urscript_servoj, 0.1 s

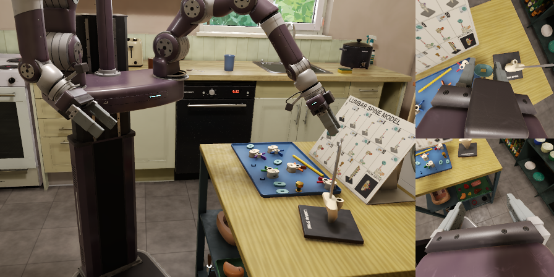R joints 41 -8 52 137 97 52 -10, 299 -164 303, 58 53 -62, 74 -66 13, 94. L joints 33 36 29 78 119 4 -123, 552 497 257, 55 29 -78, 47 -88 0, 43. Torso joints 842. Base. Camera 1156 -496 627, -73 58 -36, 61 79 4
servoj([0.7088, -0.1478, 0.9146, 2.3831, 1.6961, 0.9015, -0.1794]) # right
rq_move(0) # right
servoj([0.5808, 0.6238, 0.5146, 1.3641, 2.0776, 0.0640, -2.1522]) # left
rq_move(138) # left
set_torso([0.842])
set_base([0.000, 0.000, 0.0000])

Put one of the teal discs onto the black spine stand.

servoj([0.7098, -0.1470, 0.9141, 2.3828, 1.6943, 0.9020, -0.1789]) # right
servoj([0.4487, 0.5113, 0.6122, 1.2559, 2.1725, -0.1659, -2.0137]) # left
rq_move(165) # left
set_base([0.000, 0.000, -0.0004])
